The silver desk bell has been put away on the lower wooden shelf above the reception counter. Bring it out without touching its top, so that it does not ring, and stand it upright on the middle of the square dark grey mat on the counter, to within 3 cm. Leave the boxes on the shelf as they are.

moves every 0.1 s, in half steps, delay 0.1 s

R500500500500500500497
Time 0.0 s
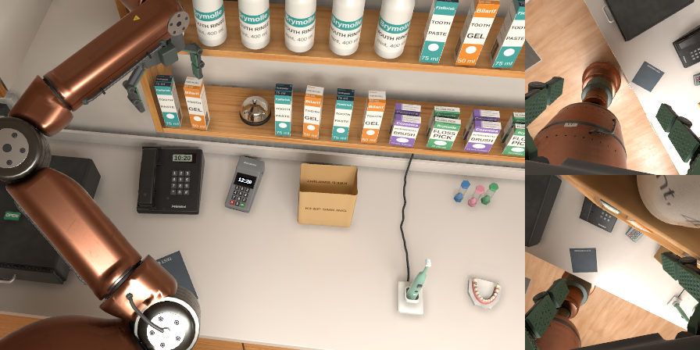C559 R440736447500600500578500563138e393686372 L353718362500600500578500563138e307669287

R505494490499496499500
R509488475494488497493
R521474450489474494500
R536462425482460492496 L500498497
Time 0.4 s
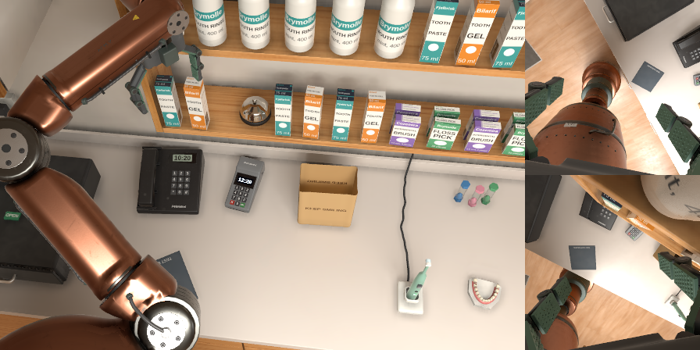C559 R442734442502600496572501569130e393685371 L353718362500600500578500563138e307669287

R551454402473450489500e509454466
R564452390466446488497e514450465
R575456385459444486500e515452469
R585460386455446485496e516460476
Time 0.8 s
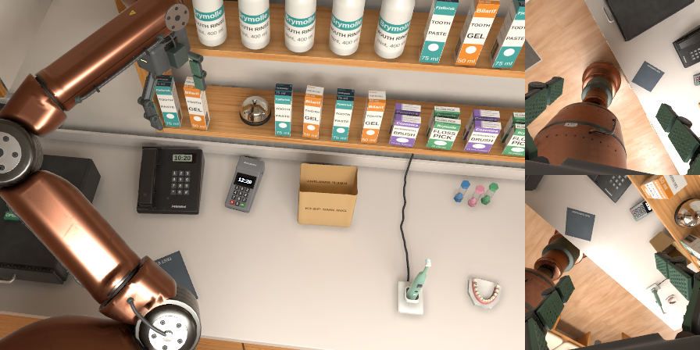C559 R451727427511598483551509586125e395677365 L353718361500600500578500563138e307669287

R593466392449452485500e517470486
R600470397448456483496e518478496
R609476402444460482500e518490508
R616482407443464480497e515498516
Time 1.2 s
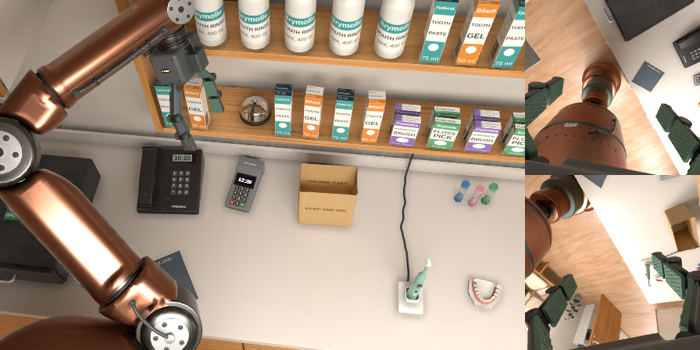C559 R470722407529586459526534590117e398672363 L353718362500600500578500563138e307669287

R623488414440468477500e513512529
R627492424437472474496e510524540
R631496431436474473500e510538551
R635498441436476470496e507550560
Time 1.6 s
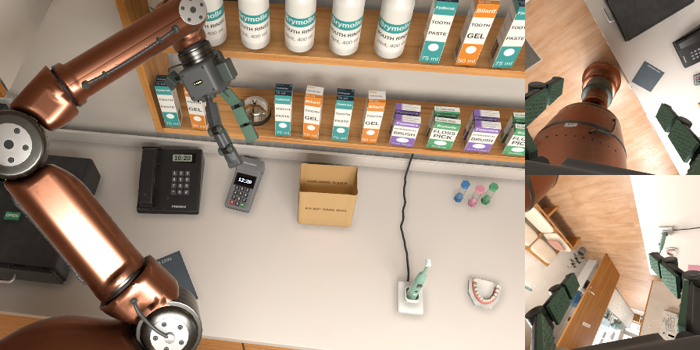C559 R488720396546566440519558579111e400675369 L353718361500600500578500563138e307669287

R639500448436476467500e505566567
R641502457434476463497e507580574
R641504466435474460500e505598578
R641504477435472457496e508614581
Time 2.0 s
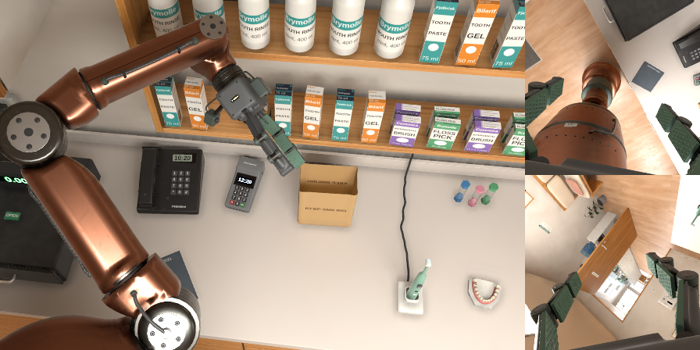C559 R512721388564530429524579556105e402686381 L353718362500600500578500563138e307669287

R636502489439470456500
R632502499440468455500
R624500509443464455500
R617498519445460453500
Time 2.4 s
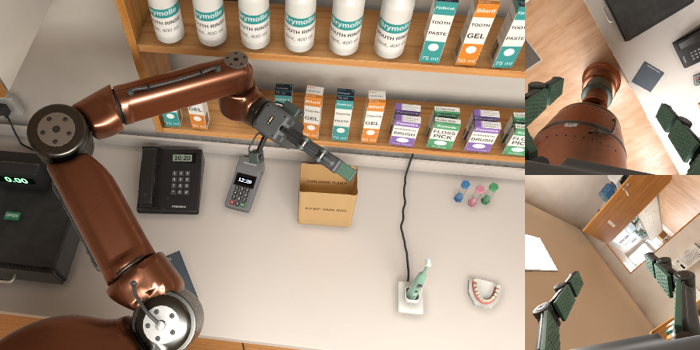C559 R534721387578488438538587532101e404710394 L353718362500600500578500563138e307669287

R605496530446456455500e530714546
R594494541450452456500e543730528
R579492552452450458500e552744506
R563492561452446461500e567760478
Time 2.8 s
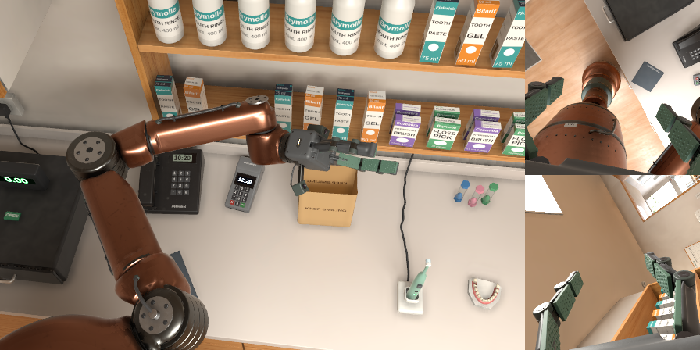C559 R552719394581449472557580518101e410747401 L353718362500600500578500563138e307669287

R539494573453446465500e573758450
R513498581453446470500e580752416
R488504586453448476500e584738388
R462512588451452483500e587720362
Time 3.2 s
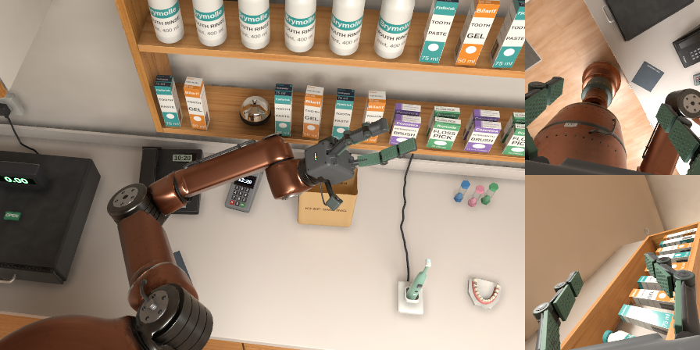C559 R555718406574434507565575515101e423788390 L353718362500600500578500563138e307669287

R443524588448456489500e598702338
R421536586442462491500e612684316
R406550584437468491500e634658301
R395562581432472490500e650626300
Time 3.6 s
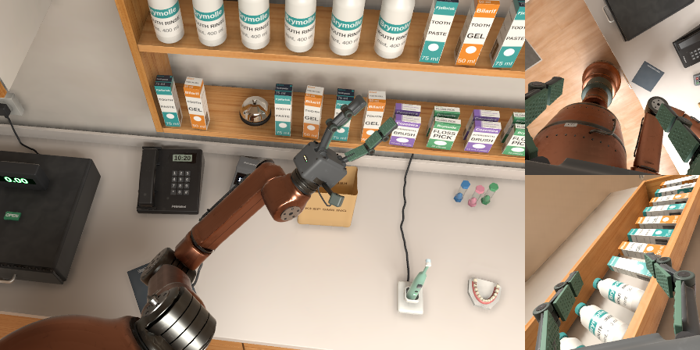C559 R543723421565438544567574506101e439819363 L353718362500600500578500563138e307669287

R391572573431476488500e656588316
R388578565430480487500e654556343
R388584559430482484500
R388586554428484483500
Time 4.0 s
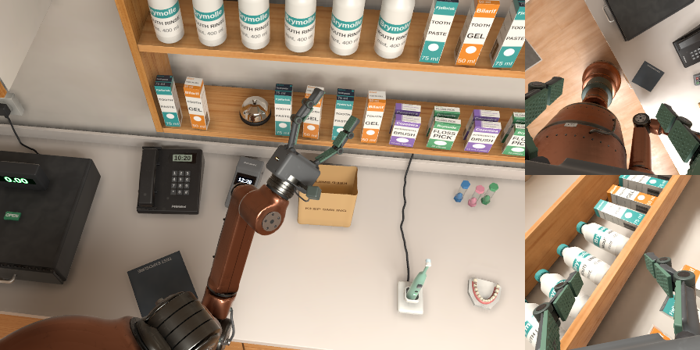C559 R525735432555458572572568486101e463831336 L353718362500600500578500563138e307669287

R388590548428484480500
R387590544427486478500
R389592539427488478500
R387592535427490478500e547484535
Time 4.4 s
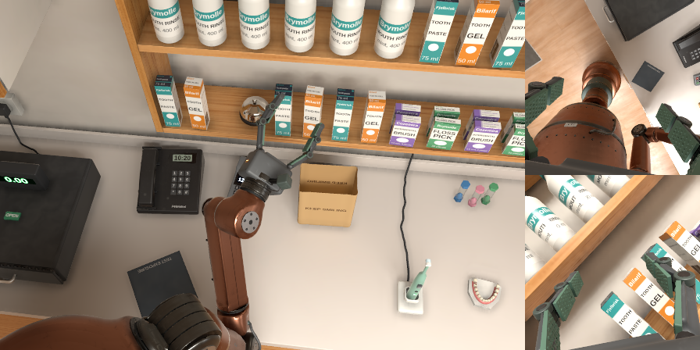C559 R506750440546485588580549466101e477831330 L353718361500600500578500563138e307669287

R392592531430490478500e520484556
R403578523437492483500e486488566
R419564516447494487500e467490570
R430552511452496490500
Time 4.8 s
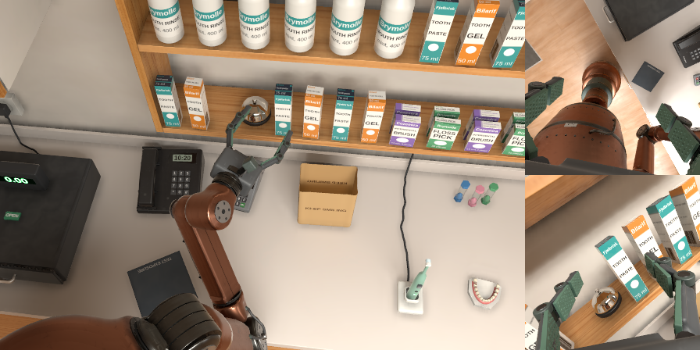C559 R488765444542516589586523455101e476829339 L353718362500600500578500563138e307669287

R437548510456498492500
R439548511456498492500
R444548517458498493500
R455550534459500498500
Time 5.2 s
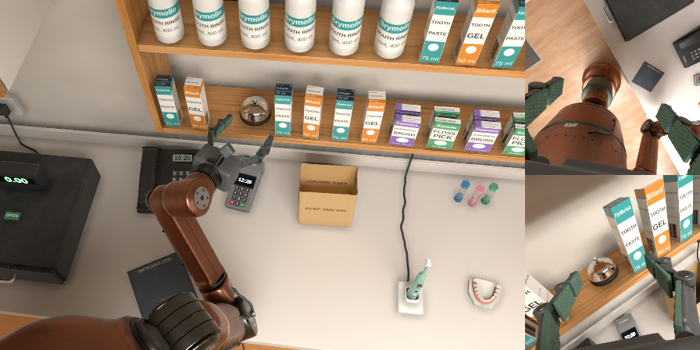C559 R479773446543533584588508452101e470826350 L353718362500600500578500563138e307669287

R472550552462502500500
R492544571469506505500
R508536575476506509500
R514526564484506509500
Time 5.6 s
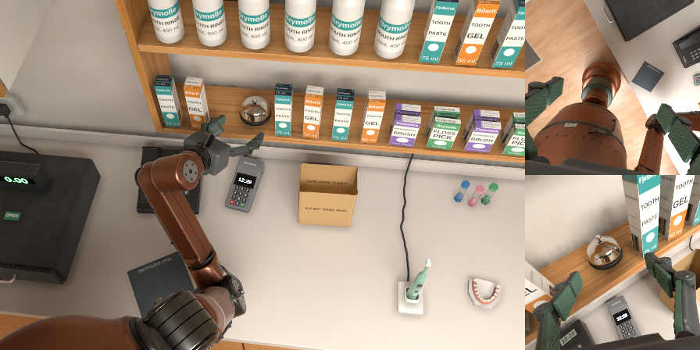C559 R476781458544551574586500449101e464821362 L353718362500600500578500563138e307669287

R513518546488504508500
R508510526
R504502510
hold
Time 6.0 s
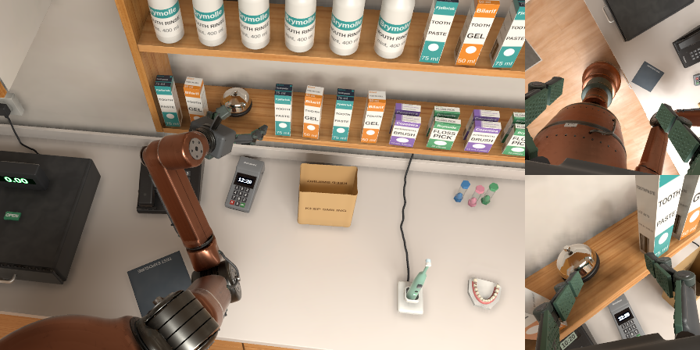C559 R478783463544555571585500448101e462818367 L353718362500600500578500563138e307669287

hold
R498500504500494500500
R497502508500488500500e519502493
R495504515501480499500e527504491
R495504518501474499500
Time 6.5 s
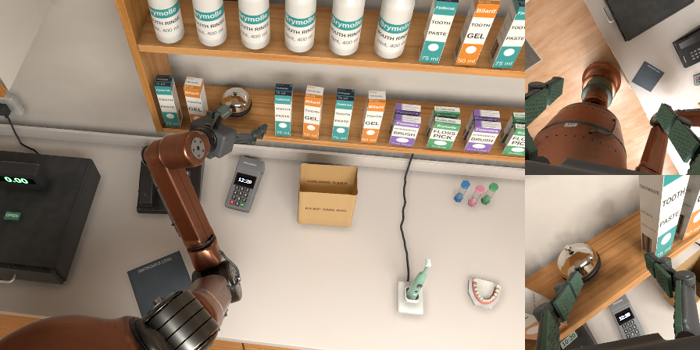C559 R477783464540555574588500453101e465819366 L353718362500600500578500563138e307669287

R494506522500468500500
R494504525500466500500
R492504524500466500500
R492504524500466500500
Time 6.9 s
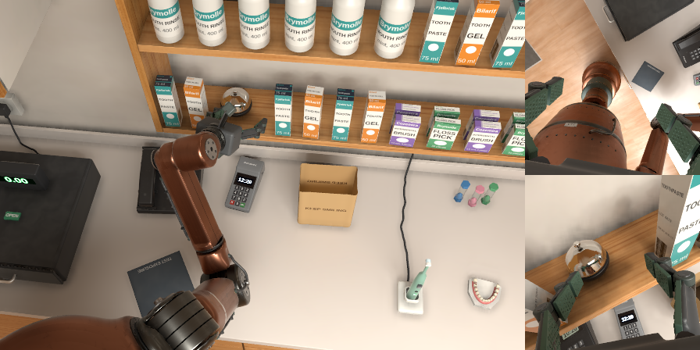C559 R476784468527555579595500468101e470819364 L353718362500600500578500563138e307669287

R492506524500466500500
R494506522500466500500
R492504524501466501500
R494506522501466501497
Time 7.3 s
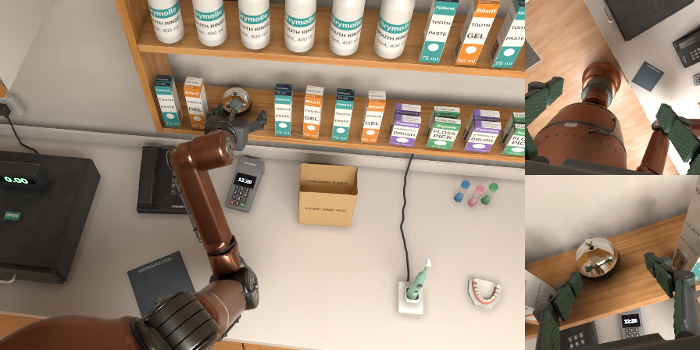C559 R475786472509555583599500489101e475819363 L353718362500600500578500563138e307669287

R494506522501468501500
R492506524501468499497
R492506524501468499500
R492506524500466500500
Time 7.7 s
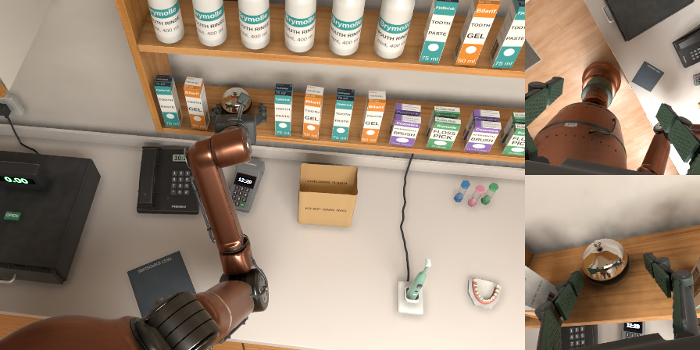C559 R474787476495554584600500506098e481818363 L353718362500600500578500563138e307669287

R494504525500466500500
R492506527500468500500
R492508530500476500500
R492510530500484500500
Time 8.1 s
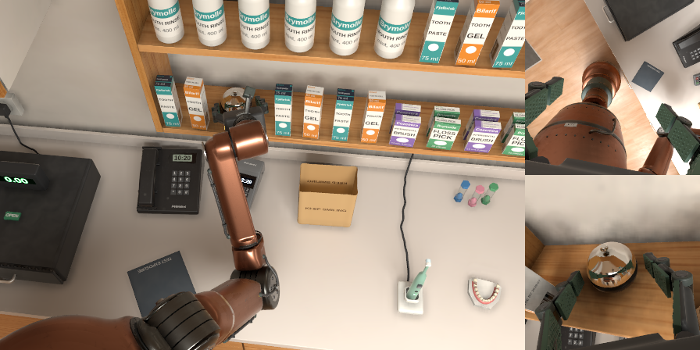C559 R473788481479554581597499525098e487815364 L353718362500600500578500563138e307669287

R495508521
hold
hold
R499498499501500501475
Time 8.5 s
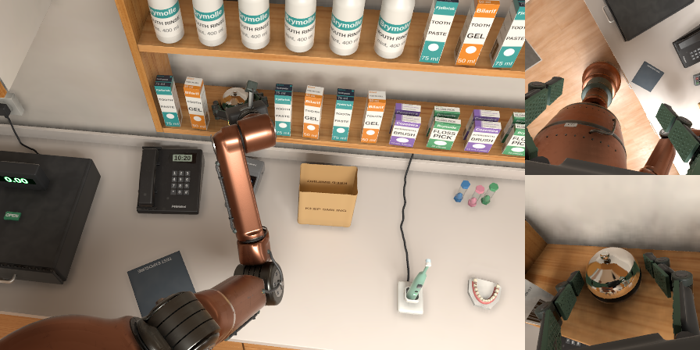C559 R472789484475555580595499530098e488814366 L353718362500600500578500563138e307669287

hold
hold
hold
hold
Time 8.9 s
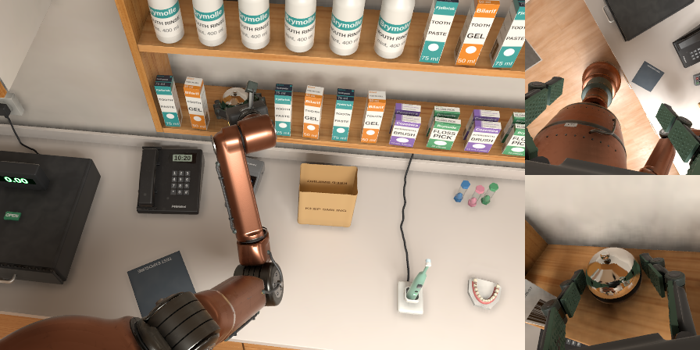C559 R472789484475554580595500530084e488814366 L353718362500600500578500563138e307669287

hold
hold
hold
R500498500
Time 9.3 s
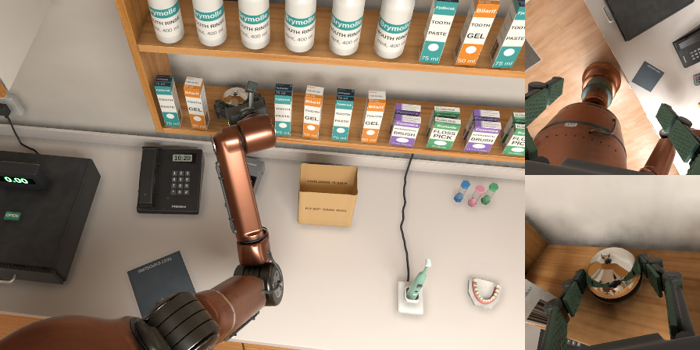C559 R472789484475554580595500530083e488814366 L353718362500600500578500563138e307669287

R500490500
R500480500
R500470500
R500470497
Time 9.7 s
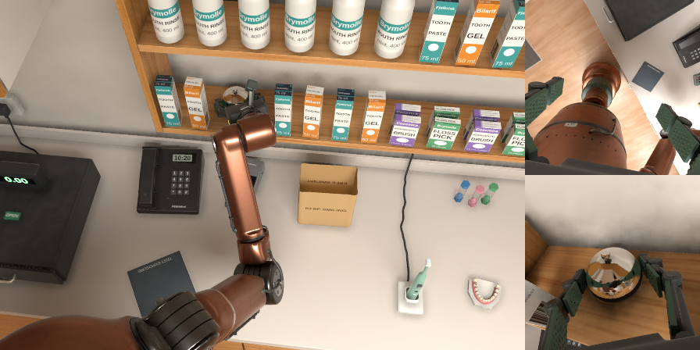C559 R472786484475554580595500530083e488813367 L353718362500600500578500563138e307669287

R500476497
hold
hold
hold
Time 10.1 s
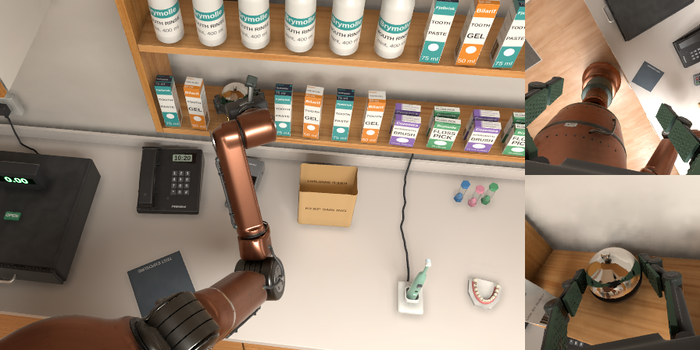C559 R472784484475554580595500530083e489812368 L353718362500600500578500563138e307669287

R505498485500504500500
R509498463500510500500
R516496435500520500500
R518494411500528500500
R506492395500536500500
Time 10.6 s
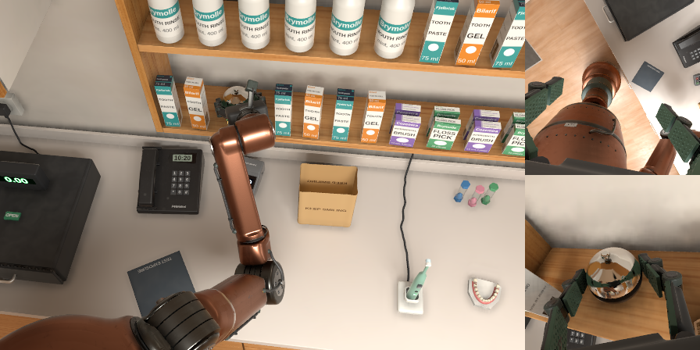C559 R474784475482554582598500521083e488815363 L353718362500600500578500563138e307669287

R487490388500540500500
R456488390500540500500
R429488396500538500500
R406498407499530501500
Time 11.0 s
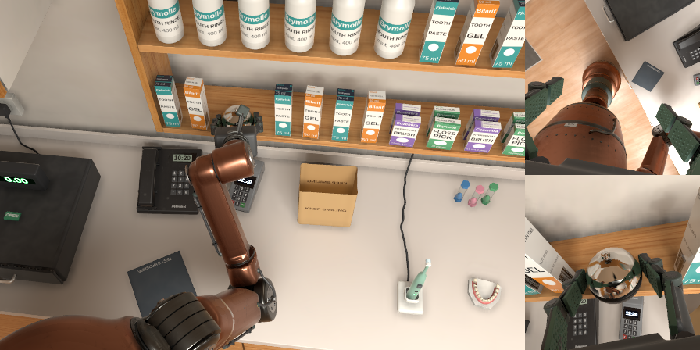C559 R469782457502553584600500498083e480822356 L353718362500600500578500563138e307669287

R395516415499522501500
R392542429499510501500
R393562442500500500500
R395578453499492499500
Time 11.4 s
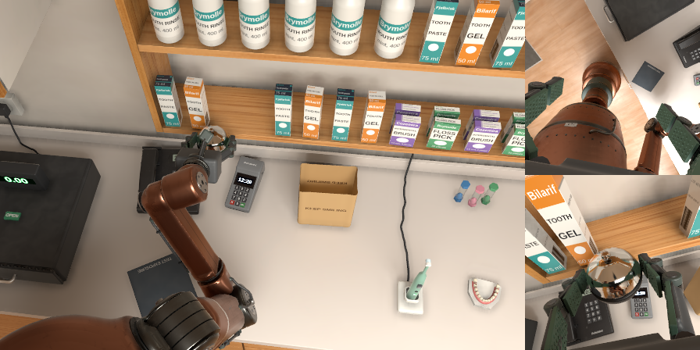C559 R452787444510554584599500489083e468827349 L353718362500600500578500563138e307669287

R396586458500486500500
R399592461499482501500e497524401
R404594456499478501500
R411596450499472501500
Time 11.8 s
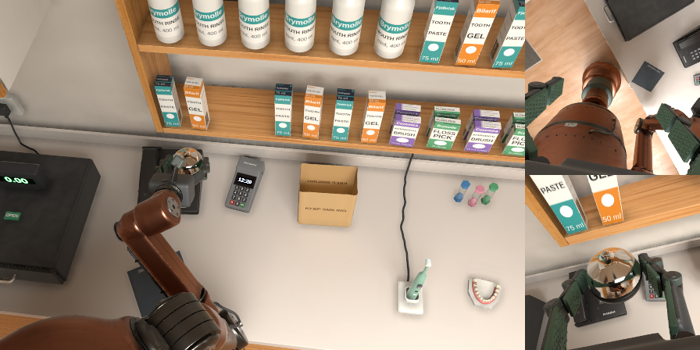C559 R437801438504554584600499495083e466831333 L353718362500600500578500563138e307669287

R418598443500466500500
R432596435500460500500
R447590429500456500500e593488392
R467582427499452501500
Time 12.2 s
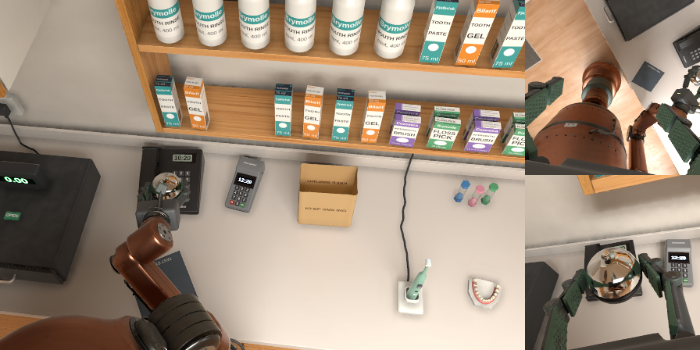C559 R424817429488554583599499515083e475832314 L353718362500600500578500563138e307669287

R481572427499450501500
R492566428499450501500
R496560429500450500500
R498558428500452500500
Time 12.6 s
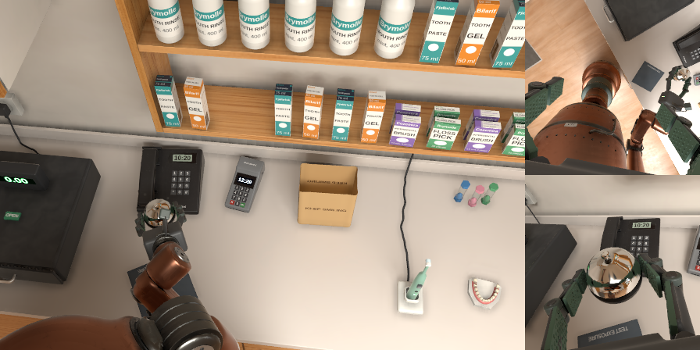C559 R420831415463554575589500545083e497825301 L353718362500600500578500563138e307669287

R499558429500452500500
R500560431500452500500
R500564434500452500500
R499570438500452500500
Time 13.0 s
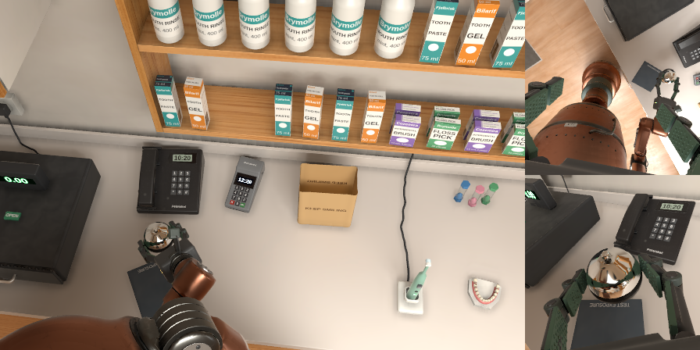C559 R419840405446554564576499565083e517812298 L353718362500600500578500563138e307669287

R499576441499454499500
R499586443499456499500
R499592449499458499500
R500590456500462500500
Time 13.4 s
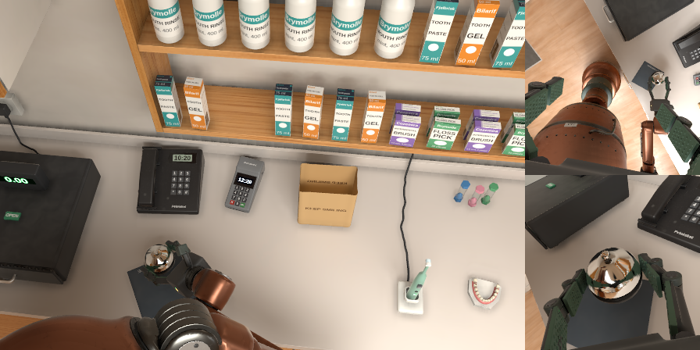C559 R419853395431554548557499582083e531800307 L353718362500600500578500563138e307669287

R501582466500468500500
R502564479
R502544490499490499500
R502524496
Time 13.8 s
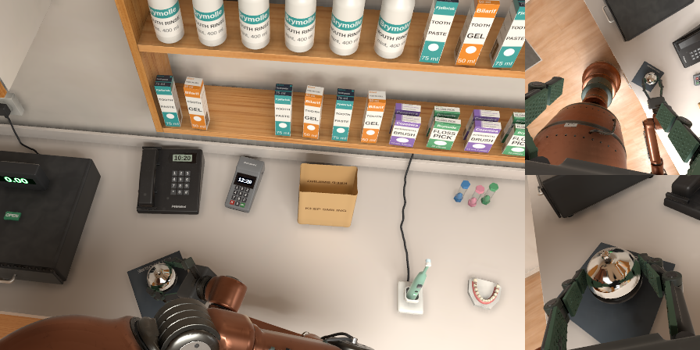C559 R419867389424554535542499591083e535796317 L353718362500600500578500563138e307669287

R500510497
hold
hold
R500502500
R500504500500500500525
